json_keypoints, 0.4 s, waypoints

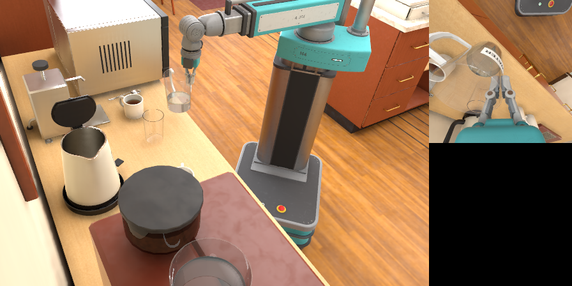R 416 -396 173, 0 0 -100, -4 100 0, 3. Camera 1533 -55 908, -74 -15 -66, -26 96 6
{"arm": {"points": [415.5, -395.5, 292.6, 416.3, -407.3, 172.7, 415.5, -384.8, 172.6]}}

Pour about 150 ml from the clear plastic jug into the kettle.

{"arm": {"points": [415.6, -395.2, 341.1, 416.5, -406.2, 221.2, 415.7, -386.2, 221.0]}}
